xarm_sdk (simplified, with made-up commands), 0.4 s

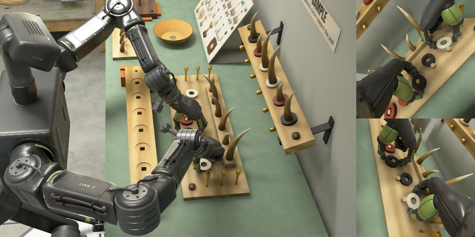R 515 -56 16, 1 0 -100, 71 71 1, 43, tips 15 18 124, 24 75 125, 6 76 125, -10 40 66, -21 39 60. L 486 90 17, 1 0 -100, -96 27 -1, 43, tips 15 -18 124, 24 -75 125, 6 -76 125, -10 -40 66, -22 -39 60. Base. Camera 305 -970 1089, 10 72 -69, 99 -12 2
right.set_servo_cartesian([514.7, -55.8, 15.9, 179.6, 0.2, 135.0])
right.set_gripper_position(377)
right.move_thumb(15.3, 17.9, 124.3)
right.move_index(23.7, 75.3, 125.3)
right.move_middle(6.0, 75.5, 125.0)
right.move_ring(-10.0, 40.1, 66.3)
right.move_little(-21.5, 38.8, 59.8)
left.set_servo_cartesian([485.6, 90.4, 16.5, -179.5, 0.2, -105.4])
left.set_gripper_position(380)
left.move_thumb(15.2, -17.7, 124.3)
left.move_index(23.7, -75.3, 125.3)
left.move_middle(5.8, -75.9, 124.9)
left.move_ring(-9.7, -40.4, 66.4)
left.move_little(-21.5, -39.2, 59.8)
base.move(0.0, 0.0, 0.0)

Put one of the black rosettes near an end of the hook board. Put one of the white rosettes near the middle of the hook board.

right.set_servo_cartesian([514.8, -55.8, 15.9, 179.6, 0.2, 135.0])
right.set_gripper_position(201)
right.move_thumb(18.2, 52.3, 114.0)
right.move_index(21.8, 56.7, 121.2)
right.move_middle(6.0, 58.8, 119.9)
right.move_ring(-9.9, 40.1, 62.1)
right.move_little(-20.5, 38.8, 56.6)
left.set_servo_cartesian([485.5, 90.4, 16.6, -179.5, 0.1, -105.4])
left.set_gripper_position(199)
left.move_thumb(18.2, -54.9, 112.2)
left.move_index(21.6, -56.9, 121.3)
left.move_middle(5.3, -59.2, 119.7)
left.move_ring(-9.7, -40.4, 63.4)
left.move_little(-20.5, -39.2, 56.7)
base.move(0.0, 0.1, 0.0)
